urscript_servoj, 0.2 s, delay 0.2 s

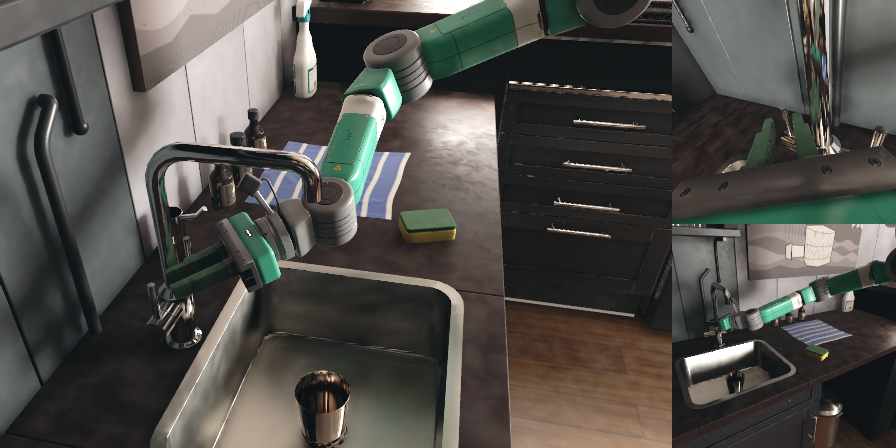R joints 37 68 -102 76 -17 -48 101, 761 20 1000, 98 -8 -21, -8 -100 0, 23. Torso joints 215. Base. Camera 891 630 1470, -43 -72 -54, -86 52 0
servoj([0.6424, 1.1930, -1.7728, 1.3339, -0.2963, -0.8333, 1.7542])
rq_move(201)
set_torso([0.215])
set_base([0.000, 0.000, 0.0000])

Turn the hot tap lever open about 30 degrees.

servoj([0.5466, 1.1911, -1.7399, 1.1446, -0.3063, -0.7470, 1.7925])
set_base([0.000, 0.000, 0.0003])
